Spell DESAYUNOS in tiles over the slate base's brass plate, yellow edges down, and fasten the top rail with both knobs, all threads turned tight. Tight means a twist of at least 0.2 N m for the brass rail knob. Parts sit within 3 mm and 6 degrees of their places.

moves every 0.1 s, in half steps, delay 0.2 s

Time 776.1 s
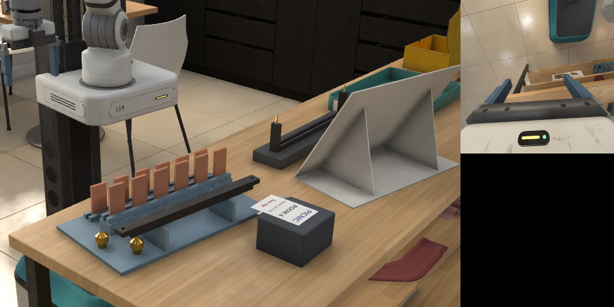C524 R391627635500600500569500572110e410524715

hold
B503500498
B512500491
B523500482
B533499470
R501502497 B542499461
R498500501 B548498454
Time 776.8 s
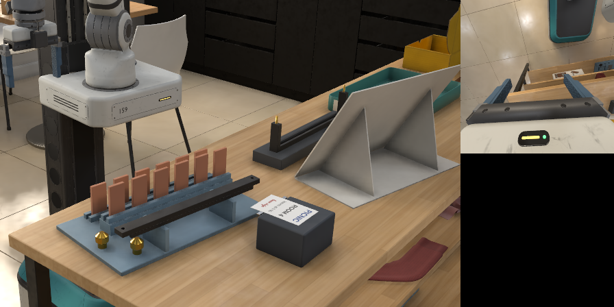C524 R394627629501600499571500571110e415524709

B550498450
B548498449
B543497451
B534497458
B523496469
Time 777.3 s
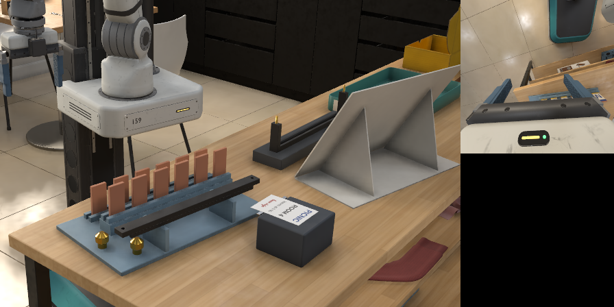C524 R396627614500600499579500562110e427524691

B512495483
R501498502
hold
hold
hold
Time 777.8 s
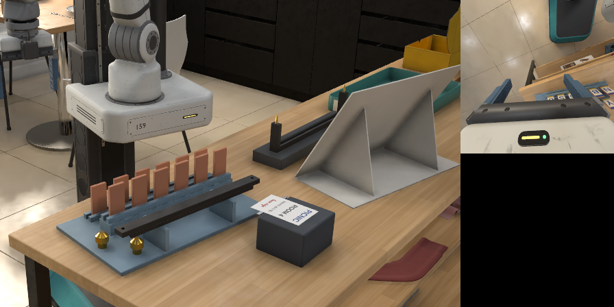C524 R394627612500600499582500557110e429524687

R519502493500488500460 B500500500
R542504488500474500460
R573508478500454500460
R592512471500440500460
R605512465500432500460
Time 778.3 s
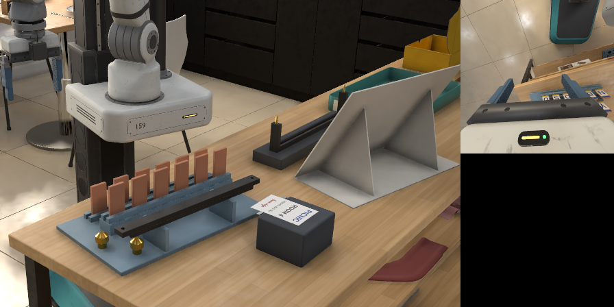C524 R402628610500600500571500571092e431524687

R610512463500428500460
R612512463500428500460
R612514463499428498460
R612514463501428497460
R612514463501426497460
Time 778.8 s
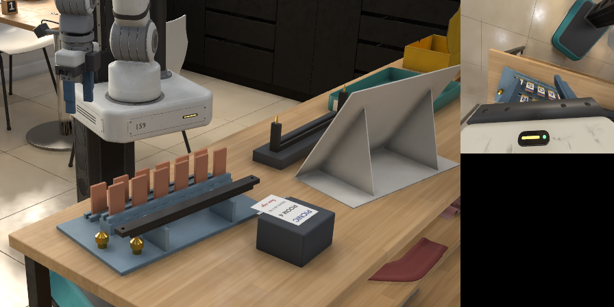C524 R427631601499600500522500597070e436525683

R610514463500426500460
R606514465500428500500
R597514468499428498500
R585520471499432498500
R575530473499448498500
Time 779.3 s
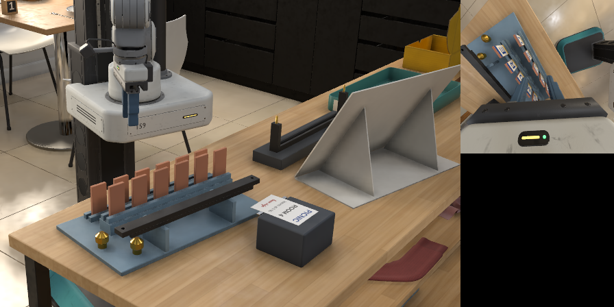C524 R458635592499600501453499588030e447529672

R567540478499468498500
R542544486499484498500
R517538493
R502522499
hold
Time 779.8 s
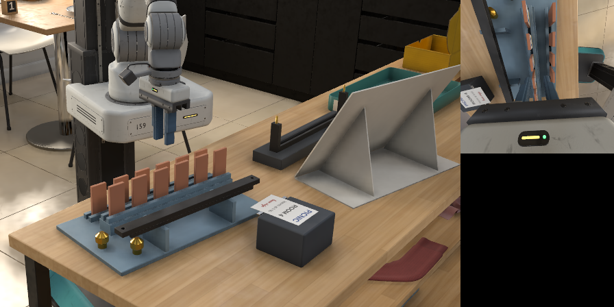C524 R471644587500600500431500572026e453534663

hold
hold
R498500501
hold
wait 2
R497510486
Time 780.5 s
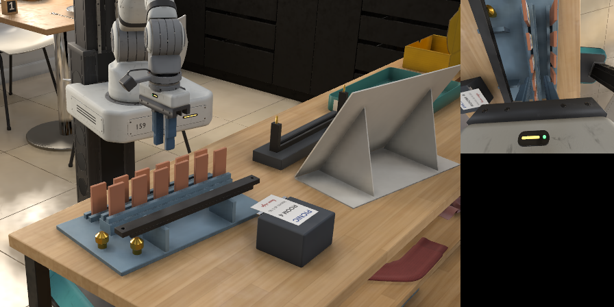C524 R471645587500600500431500572026e453534663

R494524474
R494542472
R496550478501500502500
R497554488
R500554496
R500548500
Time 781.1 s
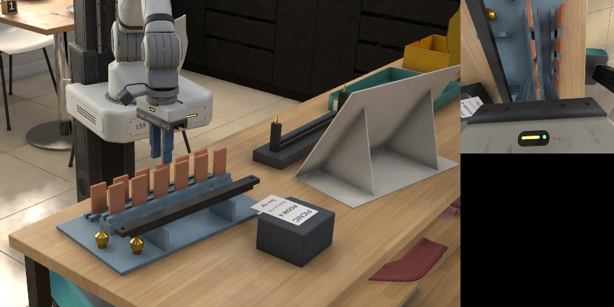C524 R470654582500600500431499573026e454540654

R501536502
R500518500
R500506500
hold
R500500500500500500473
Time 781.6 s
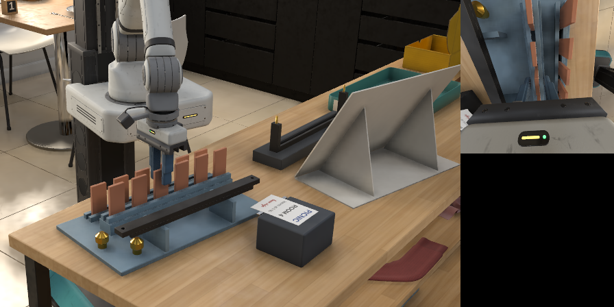C524 R470663582499600500431499573026e455543650

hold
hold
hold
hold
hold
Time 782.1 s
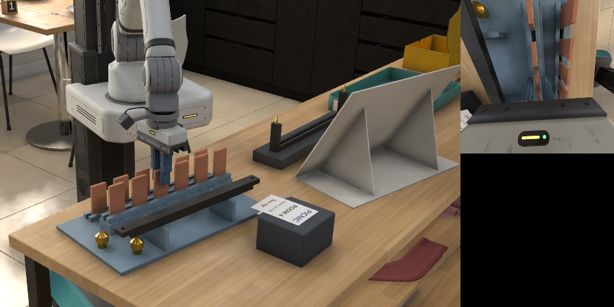C524 R470663582499600500431499573008e455543650

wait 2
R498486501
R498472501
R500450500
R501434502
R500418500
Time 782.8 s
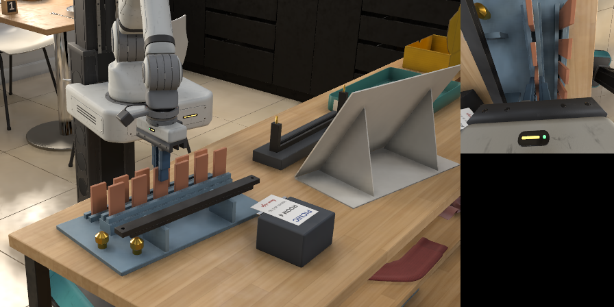C524 R470660582499600500431499573007e454541653

R501410502
R511412511
R524420527
R545444553
R561470575500498500500
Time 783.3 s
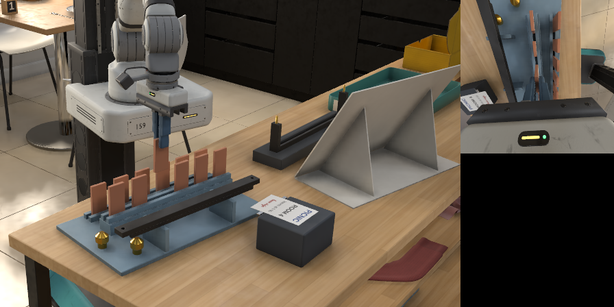C524 R472639583500600500431500572006e453533664

R573490587
R575496589500496500500
R574498589
R576500590501496497500
R576500590
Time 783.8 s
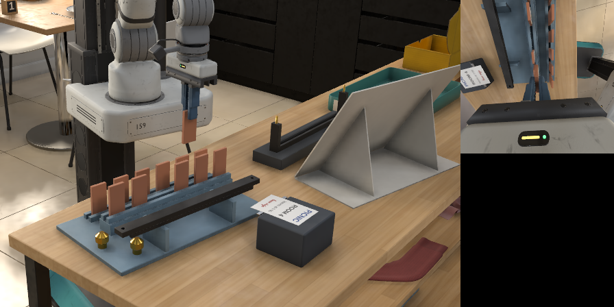C524 R486633601499600500430500571006e456528676

R576500590502498499500
R575500589500498500500
R576500590500496500500
R576500590
R576500590502498499500
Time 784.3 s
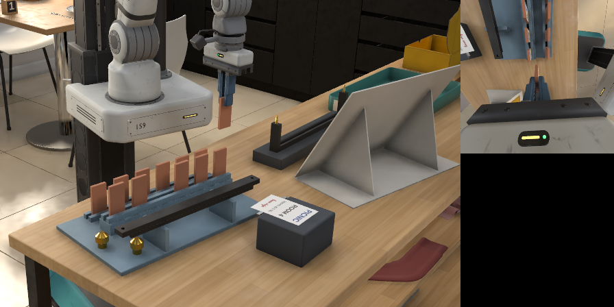C524 R508633626499600499428500569006e459524690

R577500588502498499500
R577500588501496497500
R576500590501496497500
R576500590
R578500590502498499500
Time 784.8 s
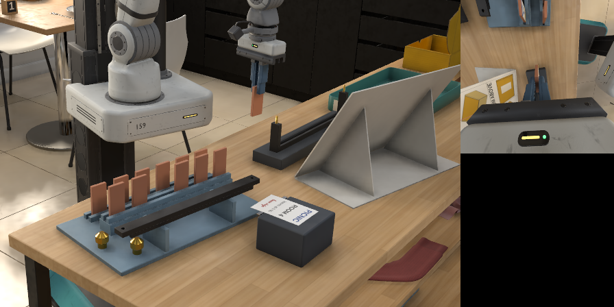C524 R527633649499600499426500567006e464524697

R578500590502496499500
R578500590
R578500590
R577500588502498499500
R580500589500496500500
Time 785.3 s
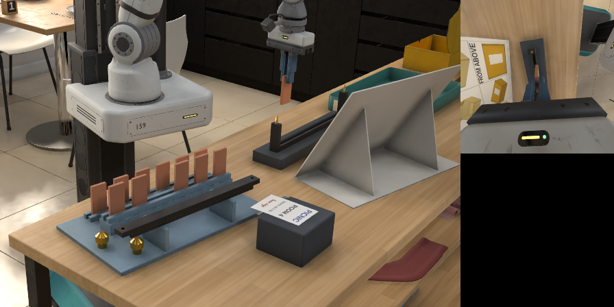C524 R547633673499600500425500566006e473526701

R580500589
R578500590501496497500
R578500590
R577500588502496499500
R575502587
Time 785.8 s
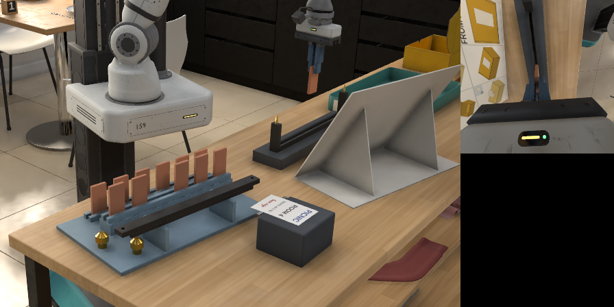C524 R566633696500600500423500563006e486531708

R567504579500498500500
R550506558
R534508536
R515504518
hold
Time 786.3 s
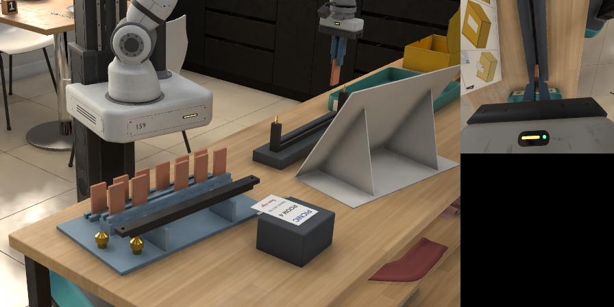C524 R582634715499600500422499562006e498538714

hold
R499500498
hold
hold
hold
R507502512499500498500
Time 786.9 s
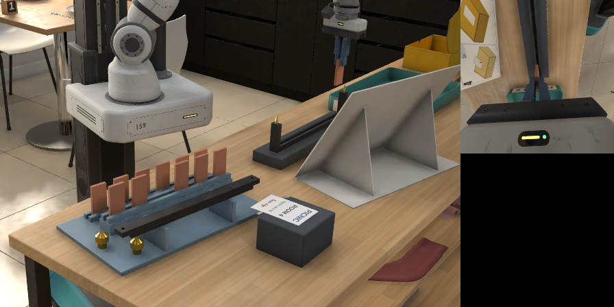C524 R584634716499600500422500562006e498538714

R514508520
R512524519
R506542509
R501554502
R500560500
R501564502
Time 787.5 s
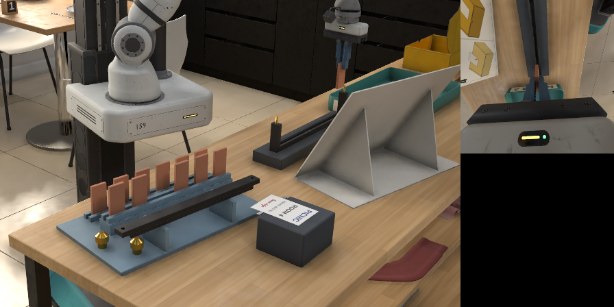C524 R586640719500600500422500562006e502541716

R500564500
R503554501
R501544502
R501530502
R501522502
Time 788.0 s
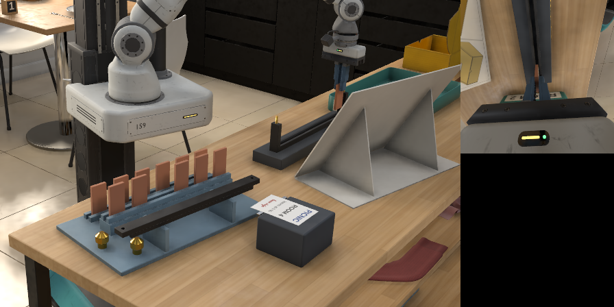C524 R586656720500600500422500562006e508546716

R503516503
R504514505
R504512505
R504512505
hold
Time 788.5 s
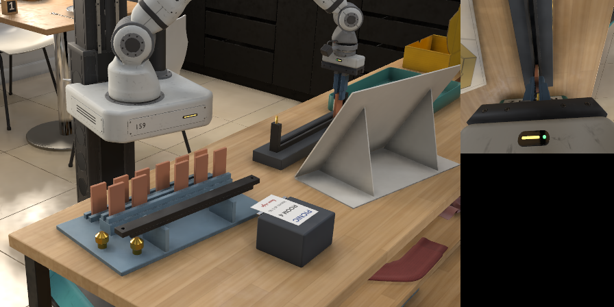C524 R586661720500600499422500562006e510548716

R504506505
hold
hold
R504506505502500499518
hold
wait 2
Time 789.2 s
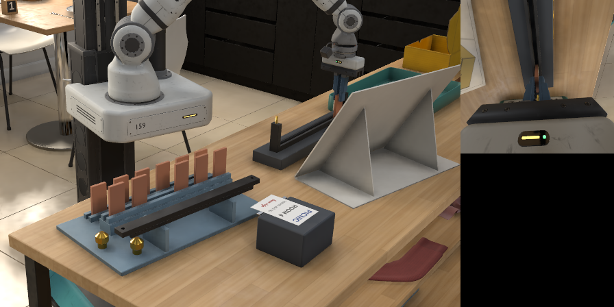C524 R586662720500600500422500562014e510548716

hold
hold
hold
hold
R500480500
R499458498
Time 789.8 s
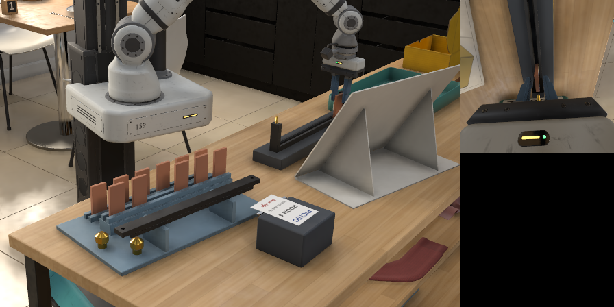C524 R587662720500600500422500562024e511548716

R493432492
R482424481500500500503
R462436457
R440458433500502500500
R427480417
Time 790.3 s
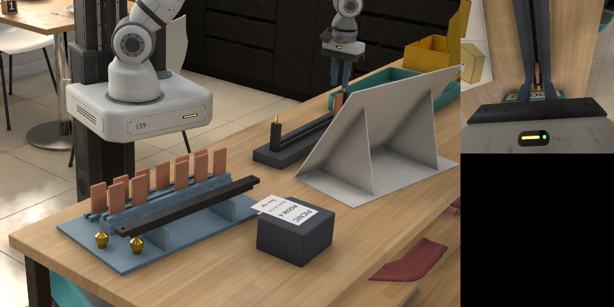C524 R583647716501600500422500562027e502541714

R423492412498502501500
R423500412499502503500
R423500412
R420500411500502500500
R420500411500504500500
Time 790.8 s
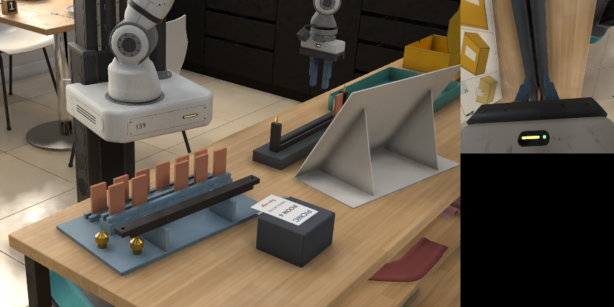C524 R564645694500600500423500563027e488532705

R420500411
R422500410
R422500410498502501500
R423500412498504501500
R423500412
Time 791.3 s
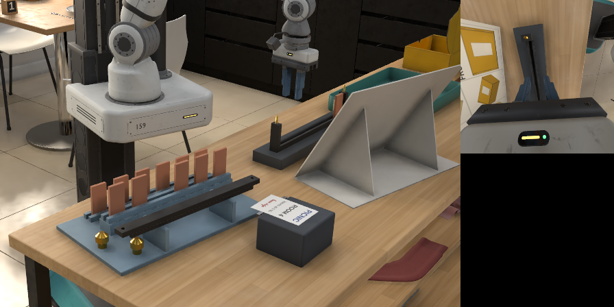C524 R543645671501600501424500565027e475527698

R424500410499502503500
R424500410
R422500410498502501500
R422498410498504501500
R422498410
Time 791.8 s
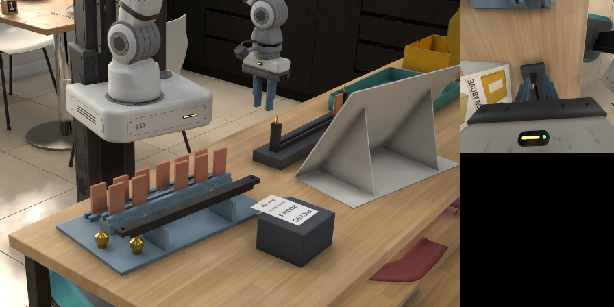C524 R524645648501600500425500567027e467526692

R424500410
R424500410500502500500
R424500410
R424500410499504503500
R424500410
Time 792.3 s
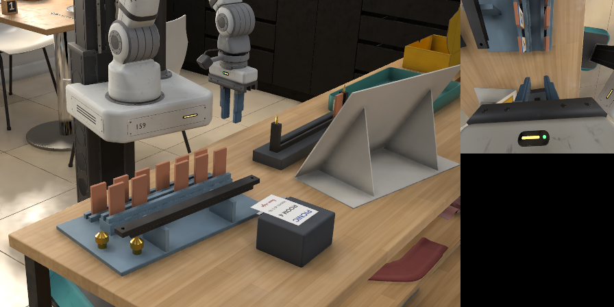C524 R504645625501600501427500568027e461526684

R423498408
R423498408500502500500
R423500408
R423500408498504501500
R423500408
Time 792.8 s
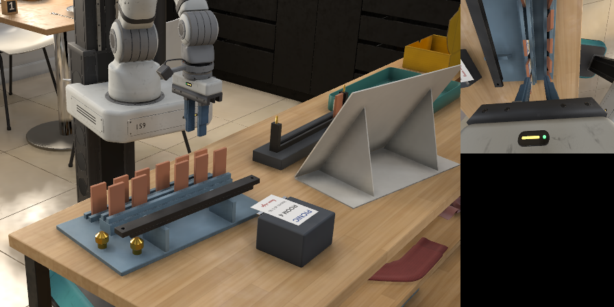C524 R484645602501600501429500570027e456530672

R424500410
R424500410501502502500
R424502410
R424504410498504501500
R426512415
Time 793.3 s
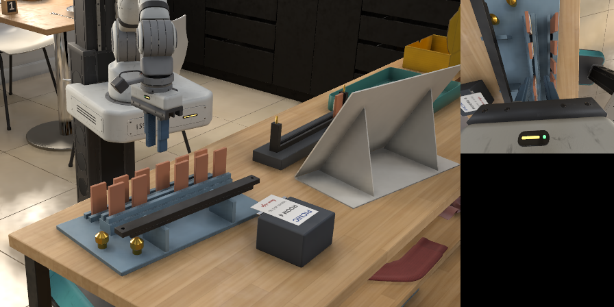C524 R464645579500600501430499571027e450537657

R433520423498502501500
R455528447
R476528471
R492518490
hold
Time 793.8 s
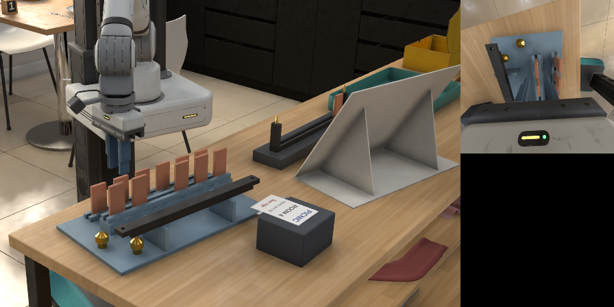C524 R450650563500600500431500573027e445546645

hold
hold
hold
hold
R500514500
R501530502
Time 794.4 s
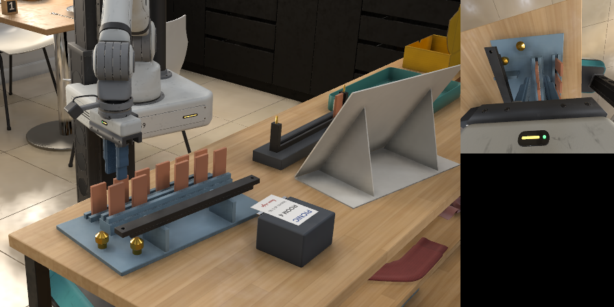C524 R450651562500600500431500573027e445547644

R500544500
R500546500
R498542501
R499530503
R500516500
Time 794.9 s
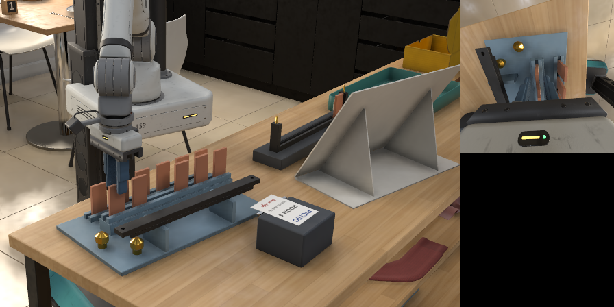C524 R450661562500600500431500573027e445550640

R500506500
hold
R501498502500500500473
R500498500
hold
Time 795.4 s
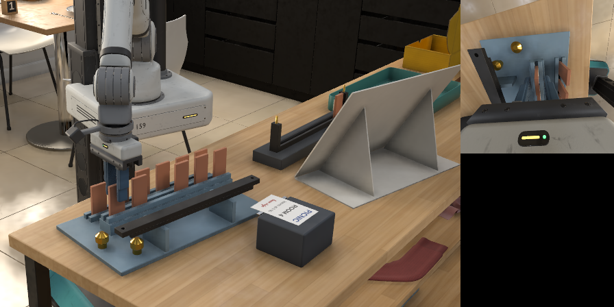C524 R450663562500600500431500573027e445551640

hold
hold
hold
hold
hold
